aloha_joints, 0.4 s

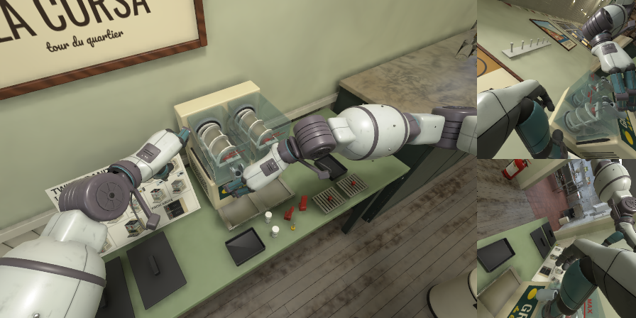R joints 60 37 -71 122 45 -54 -29, 553 80 278, 57 8 -82, -14 99 0, 90, tips 22 3 154, 30 113 155, 6 113 155. L joints 38 69 -35 117 99 -25 -47, 642 244 404, 53 -31 -79, -35 77 -53, 28, tips 24 -24 133, 25 -92 135, 8 -54 92. Torso joints 560. Base. Camera 189 301 869, 58 -31 -75, -50 -87 -2
[0.664, 1.213, -0.618, 2.035, 1.726, -0.433, -0.815, 0.24, 0.024, -0.024, 0.133, 0.025, -0.092, 0.135, 0.008, -0.054, 0.092, 1.044, 0.638, -1.235, 2.128, 0.787, -0.937, -0.511, 0.76, 0.022, 0.003, 0.154, 0.030, 0.113, 0.155, 0.006, 0.113, 0.155, 0.560, 0.000, 0.000, 0.000]

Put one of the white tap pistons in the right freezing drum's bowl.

[0.665, 1.213, -0.618, 2.035, 1.725, -0.433, -0.814, 0.24, 0.024, -0.024, 0.133, 0.025, -0.092, 0.134, 0.008, -0.054, 0.092, 1.045, 0.638, -1.235, 2.128, 0.789, -0.937, -0.511, 0.74, 0.022, -0.004, 0.154, 0.027, 0.121, 0.155, 0.006, 0.085, 0.144, 0.560, 0.000, 0.000, 0.000]
